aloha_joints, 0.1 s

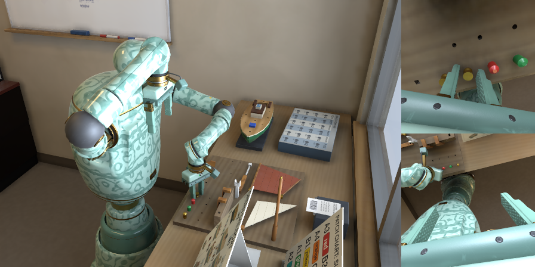R joints 148 47 -86 112 -97 144 -160, 303 -199 1278, 0 0 -100, 0 -100 0, 110. L joints 84 9 -95 107 -140 106 36, 354 -27 872, 0 0 -100, -50 -86 0, 30. Torso joints 305. Base. Camera 745 -1089 1800, -29 82 -50, 94 33 -1
[1.458, 0.154, -1.659, 1.874, -2.439, 1.849, 0.624, 0.27, 2.592, 0.816, -1.509, 1.962, -1.694, 2.505, -2.797, 1.00, 0.305, 0.000, 0.000, 0.000]

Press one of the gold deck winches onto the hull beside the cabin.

[1.457, 0.153, -1.660, 1.875, -2.440, 1.849, 0.626, 0.27, 2.592, 0.816, -1.509, 1.962, -1.694, 2.505, -2.797, 1.00, 0.305, 0.000, 0.000, 0.000]
